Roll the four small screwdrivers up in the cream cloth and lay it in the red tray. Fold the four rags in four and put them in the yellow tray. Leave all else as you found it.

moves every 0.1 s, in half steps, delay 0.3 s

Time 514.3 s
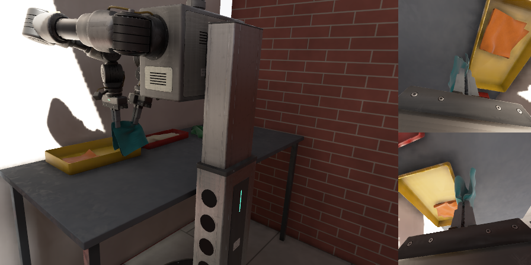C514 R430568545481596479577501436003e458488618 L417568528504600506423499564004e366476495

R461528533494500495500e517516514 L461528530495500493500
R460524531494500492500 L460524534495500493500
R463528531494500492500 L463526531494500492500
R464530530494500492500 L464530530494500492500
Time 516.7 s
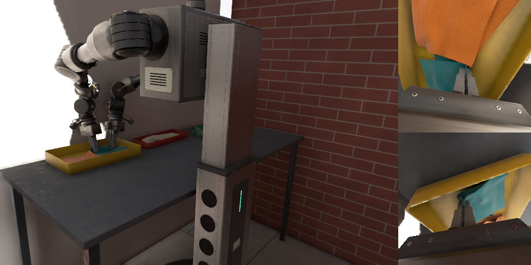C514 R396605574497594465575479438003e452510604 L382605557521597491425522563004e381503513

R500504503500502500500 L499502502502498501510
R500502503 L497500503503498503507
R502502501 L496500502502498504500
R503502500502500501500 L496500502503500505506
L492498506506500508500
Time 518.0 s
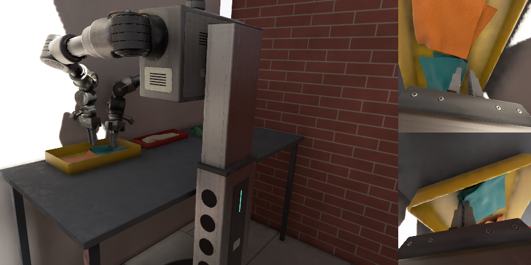C514 R396605574496594466575480437003e453510605 L379594558509600502423506564017e373495505

L504448461503500500500
L504448461504500501500e476454451
L504448461
L506450460503500500500
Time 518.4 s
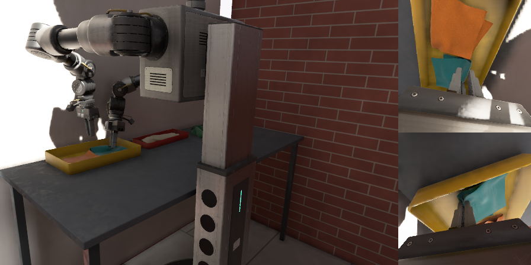C514 R396605574496594465575480437003e453510605 L379582552507600505423503564017e367487496

L504450461503500500500
L502464470
L502478483
L501492493500500500500
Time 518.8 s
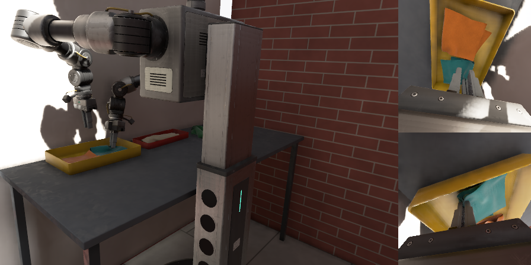C514 R396605575496594465575480437003e453510605 L380571544506600507423500564017e362479486

hold
hold
hold
hold
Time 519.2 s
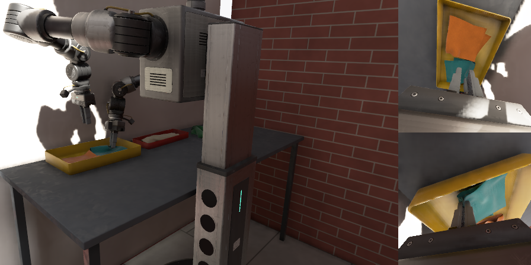C514 R396605574496594466575480437003e453510605 L380567541506599508423499564017e361475481

R502500501497500500500
R503498503
R506500508
R509500511
R510502513
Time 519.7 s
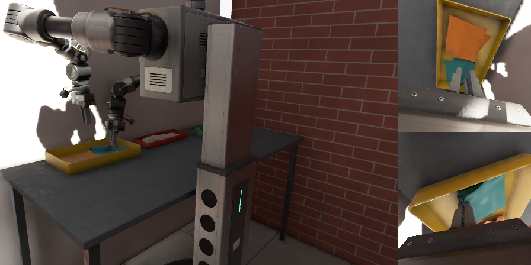C514 R396604575496593465575479437003e453510605 L380567541506599508423500564017e361475481

R510502513
R511502515e507492514
R512502513e505488515
R509502511e504492511
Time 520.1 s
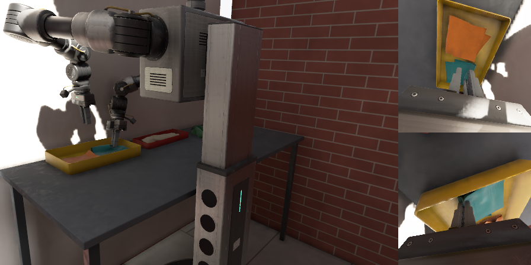C514 R398604577496593464575479437003e455510607 L380567541506599508423500564017e361475481

R506502505e505500507
hold
R502502501
hold
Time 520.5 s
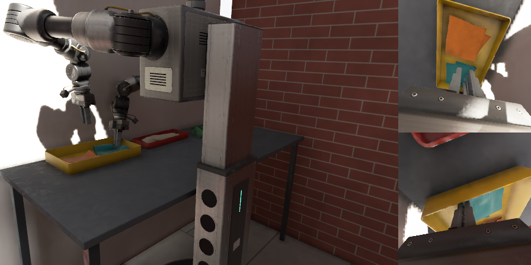C514 R400604579496593464575479437003e456508610 L380567541506599508423500564017e361475481

hold
hold
hold
hold
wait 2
